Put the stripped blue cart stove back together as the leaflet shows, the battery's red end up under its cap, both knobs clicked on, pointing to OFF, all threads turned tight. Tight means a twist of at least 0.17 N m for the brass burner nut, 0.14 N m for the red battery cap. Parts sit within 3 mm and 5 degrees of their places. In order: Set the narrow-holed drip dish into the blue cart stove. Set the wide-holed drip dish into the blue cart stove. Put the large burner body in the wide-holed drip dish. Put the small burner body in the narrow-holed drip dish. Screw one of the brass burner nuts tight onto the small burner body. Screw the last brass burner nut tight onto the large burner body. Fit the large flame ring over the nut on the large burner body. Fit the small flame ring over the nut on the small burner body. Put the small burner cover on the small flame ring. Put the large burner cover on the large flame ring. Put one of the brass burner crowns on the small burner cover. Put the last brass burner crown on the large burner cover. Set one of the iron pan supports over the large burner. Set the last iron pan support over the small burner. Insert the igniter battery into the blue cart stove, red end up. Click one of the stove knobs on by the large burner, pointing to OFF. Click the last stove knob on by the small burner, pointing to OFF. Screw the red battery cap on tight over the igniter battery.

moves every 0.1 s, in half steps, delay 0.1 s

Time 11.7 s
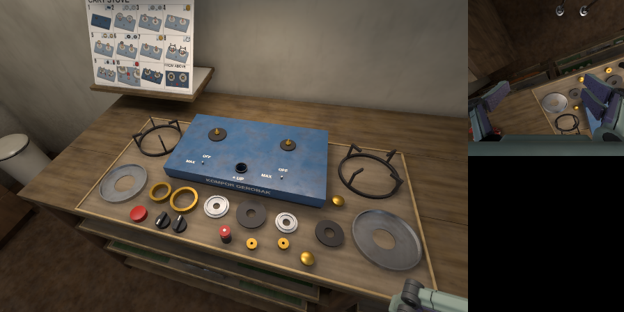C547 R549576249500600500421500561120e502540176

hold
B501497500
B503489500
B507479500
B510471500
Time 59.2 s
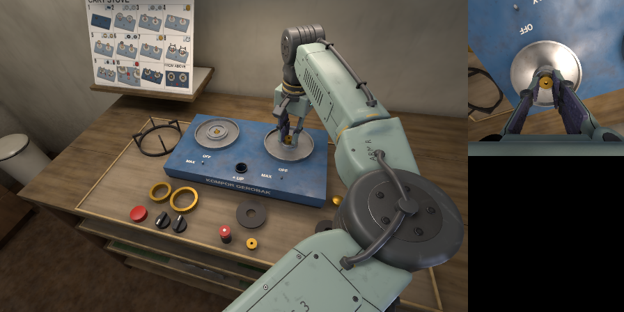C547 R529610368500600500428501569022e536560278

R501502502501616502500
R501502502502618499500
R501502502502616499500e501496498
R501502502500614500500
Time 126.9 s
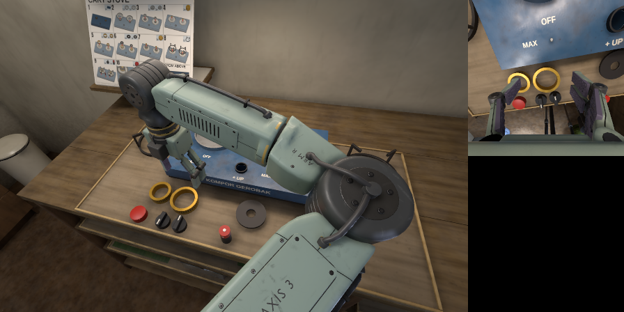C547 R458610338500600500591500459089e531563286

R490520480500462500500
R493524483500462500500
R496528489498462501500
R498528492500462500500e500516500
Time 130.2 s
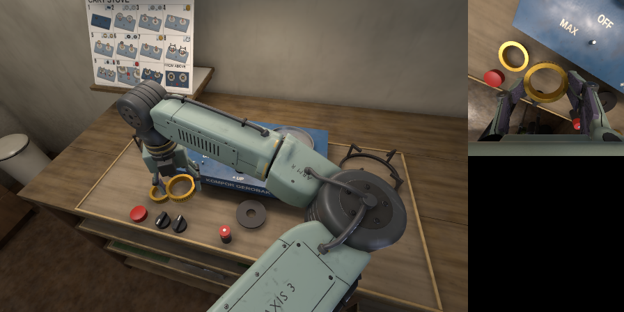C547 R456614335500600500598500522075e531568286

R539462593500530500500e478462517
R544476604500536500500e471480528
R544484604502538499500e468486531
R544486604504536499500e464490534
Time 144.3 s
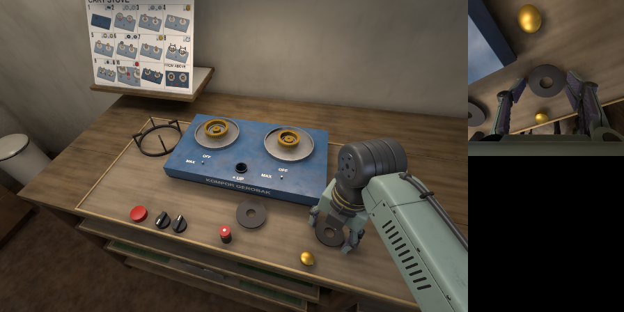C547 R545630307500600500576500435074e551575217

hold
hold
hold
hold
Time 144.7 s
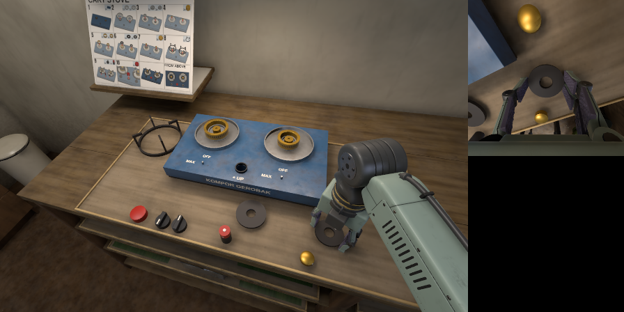C547 R545630307500600500576500435063e551575217

hold
hold
R500494500
R500482500
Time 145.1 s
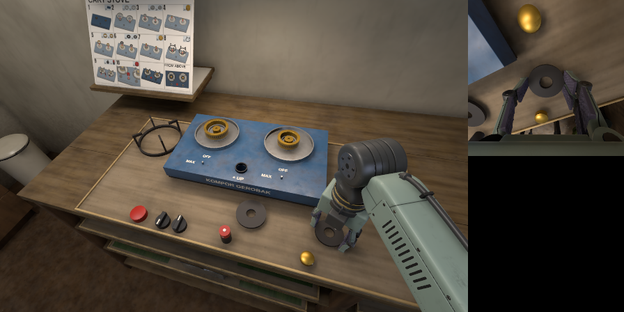C547 R545630307500600500576500435063e551575217

R499460502
R498438507
R495422525e502454533
R487418548e502446554
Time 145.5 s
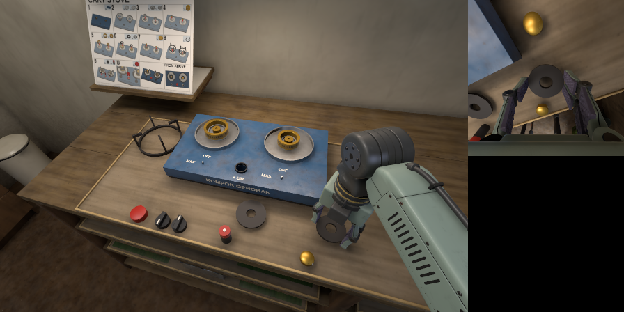C547 R545622308500600500576500435063e551572218

R482430570
R476450587
R474468598
R472478601e487480600
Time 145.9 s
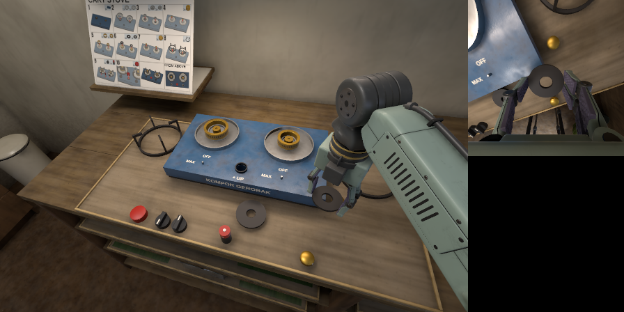C547 R542608321499600500576500435063e551563232

R474482598e481480600
R472482601e474480600
R472484601
R474484600
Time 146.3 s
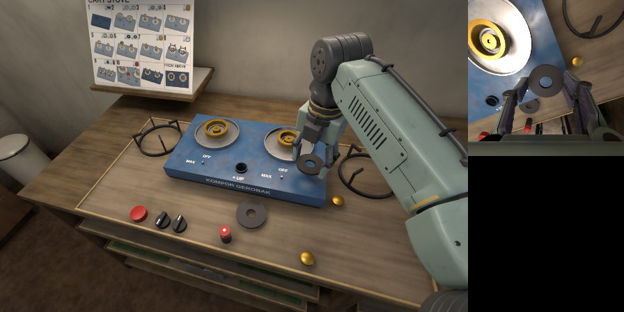C547 R536604342499600499576500435063e547559254

R476488597
R478494591
R482502572e462494566
R490510543
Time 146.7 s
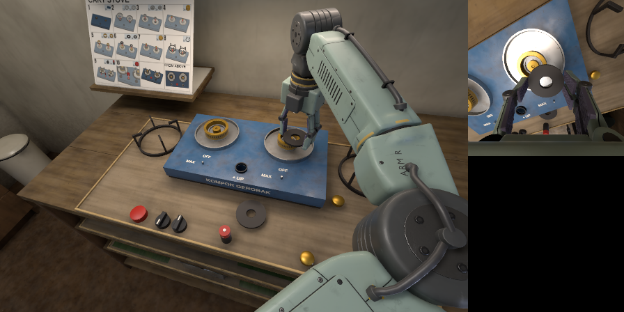C547 R530601362499600499576500435063e539558274

R496512520
hold
hold
hold
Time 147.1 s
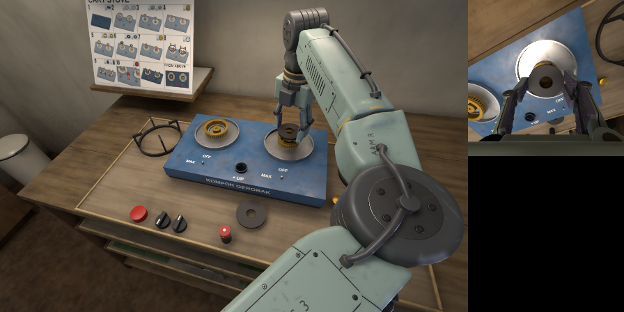C547 R529603368500600500576500435063e535558279

R500500500
hold
hold
R502500499
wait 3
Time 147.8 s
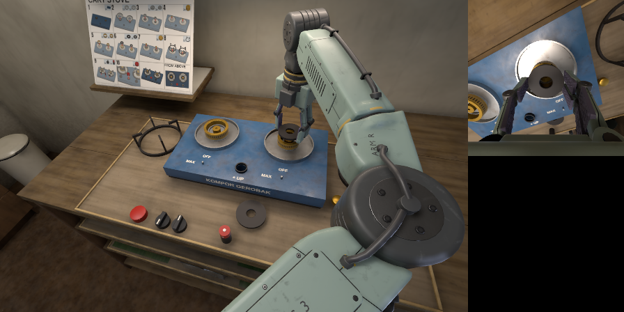C547 R529603368500600500576500435063e536558279

R498506501
R498512501
R498518501
R500518500
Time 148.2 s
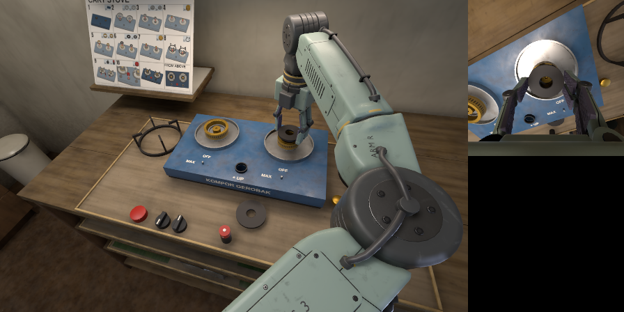C547 R529605368500600500576500435063e536559279

R500514500
R500510500
hold
R500502500
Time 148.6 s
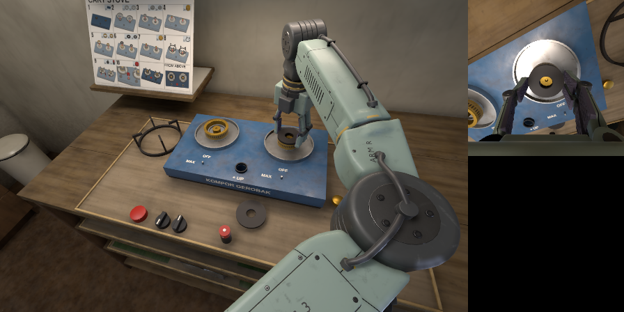C547 R529608368500600500576500435063e536561279

hold
hold
R500502500500500500512
hold
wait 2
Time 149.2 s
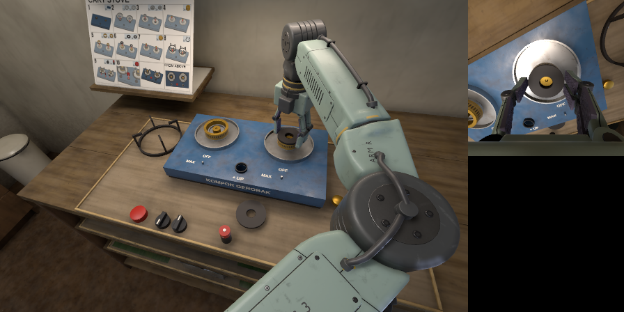C547 R529608368500600500576500435069e536561279

R500500500
hold
R500494500500500500516
R500480500
R491470486
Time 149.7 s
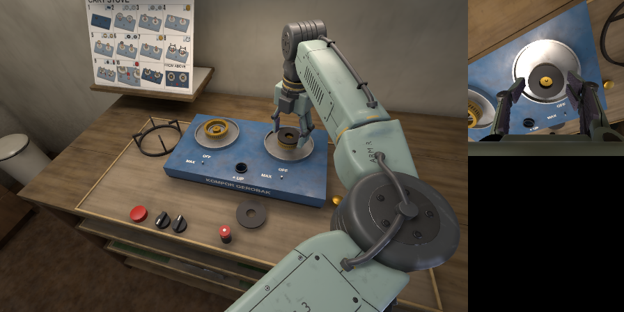C547 R529608368500600500576500435075e536561279

R476468463e515480473
R462480438500502500500e528484448
R449494417500504500500e534492435
R444508406498504501500e535504431
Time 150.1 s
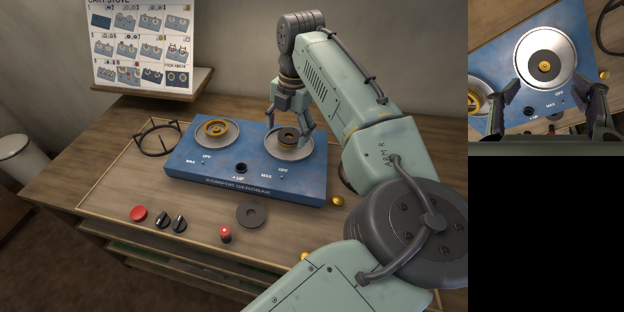C547 R524602361500600500575500434091e539558273

R441514403498504501500e531508432
R439518404498506501500e526506435
R439520404499506502500e522506437
R442530405499506502500
